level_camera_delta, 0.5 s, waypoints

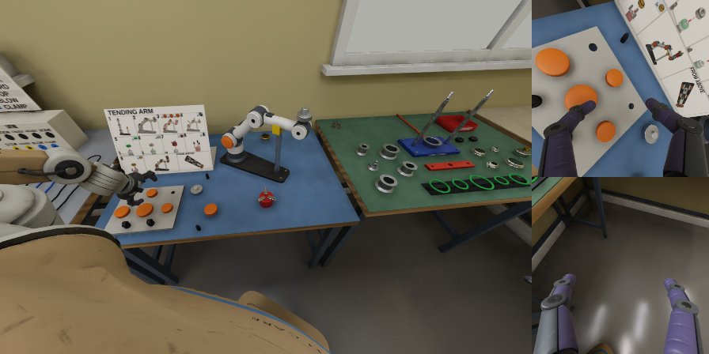R 675 488 41, 61 76 23, 37 -2 -93, 126, tips 0 -74 146, 0 74 147. L -449 524 422, -17 83 52, 42 -42 81, 73, tips 0 45 146, 0 -44 146. Base. Head 28 47. Camera 610, 0 73 68, 100 0 0

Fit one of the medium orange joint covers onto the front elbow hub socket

R500500500500500500500t500500500i500500500 L388531446455524522501t500500500i500501500 B500500500 E500500
